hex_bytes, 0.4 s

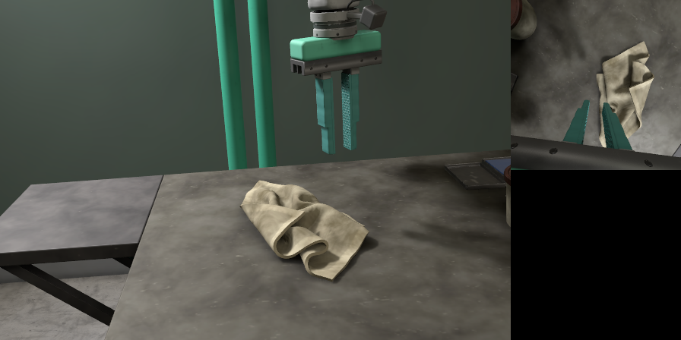R 114 264 800, 2 100 -1, -93 1 -36, 26. Camera 389, -2 35 94, 100 7 0

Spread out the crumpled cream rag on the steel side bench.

A5D73F7587DB7B24C2CB4
